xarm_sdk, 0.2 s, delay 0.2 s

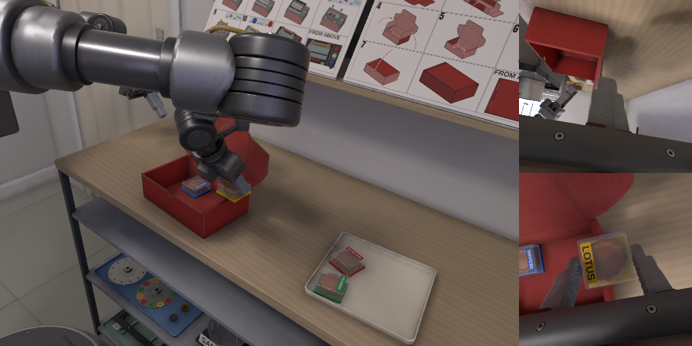R 477 -350 924, 52 1 -85, 1 -100 0, 58. L 553 7 959, -1 -76 -64, 100 -1 0, 0. Base. Camera -77 -866 1417, 67 53 -52, 65 -75 7
right.set_servo_cartesian([477.1, -349.6, 923.9, -179.9, -31.7, 0.4])
right.set_gripper_position(444)
left.set_servo_cartesian([552.9, 6.6, 958.6, 179.9, 49.9, 89.5])
left.set_gripper_position(0)
base.move(0.0, 0.0, 0.0)

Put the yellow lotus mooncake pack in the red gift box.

right.set_servo_cartesian([491.0, -270.0, 921.7, -179.8, -31.2, -0.3])
right.set_gripper_position(422)
left.set_servo_cartesian([552.9, 6.8, 959.1, 179.7, 49.9, 89.3])
base.move(-0.1, 0.0, 0.0)
